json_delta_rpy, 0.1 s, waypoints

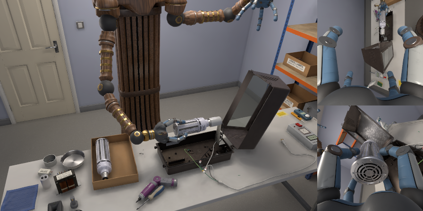R 727 60 235, 0 100 0, -15 0 -99, 85, tips 0 -54 178, 52 -1 178, 2 50 178, -52 0 178. L 523 598 806, 51 -51 -69, -78 -61 -13, 195, tips 0 110 179, 110 0 179, 0 -110 179, -110 0 179. Camera 1811 -453 1197, -79 26 -55, 31 95 1

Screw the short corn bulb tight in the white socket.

{"right": {"position": {"x": -2.4, "y": -0.5, "z": 1.5}, "rotation": {"roll": 0.1, "pitch": 34.2, "yaw": 0.4}, "grip": 0.36, "thumb": {"thumb_x": 0.0, "thumb_y": 9.8, "thumb_z": -2.8}, "index": {"index_x": -16.1, "index_y": -1.1, "index_z": -5.1}, "middle": {"middle_x": -3.9, "middle_y": -14.8, "middle_z": -4.3}, "ring": {"ring_x": 14.7, "ring_y": -2.8, "ring_z": -4.7}}, "left": {"position": {"x": -0.8, "y": -1.4, "z": 0.7}}}
